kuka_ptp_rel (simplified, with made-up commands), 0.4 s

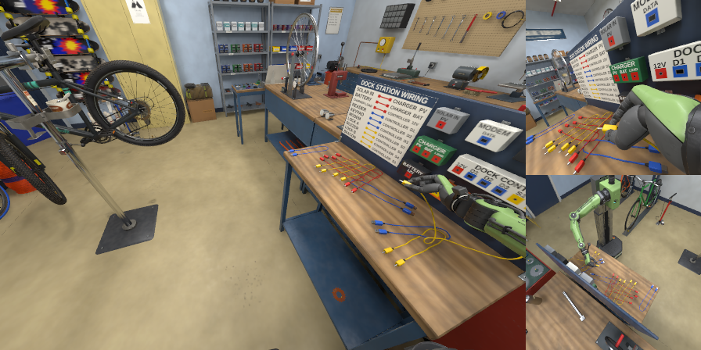R joints -18 83 71 8 143, 535 -629 159, 74 36 -57, 57 -79 22, 1, tips 16 36 123, 16 58 124, 6 46 63, -10 44 56. Torso joints 716. Base. Head -8 39. Camera 134 -13 602, 76 -11 -63, -15 -99 0

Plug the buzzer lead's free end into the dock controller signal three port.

PTP_REL {A1 4.99, A2 -3.83, A3 6.95, A4 -27.57, A5 4.93}
GRIP(0.0)
SET_thumb({thumb_x -0.2, thumb_y -3.5, thumb_z 2.8})
SET_index({index_x -1.0, index_y 2.0, index_z 3.0})
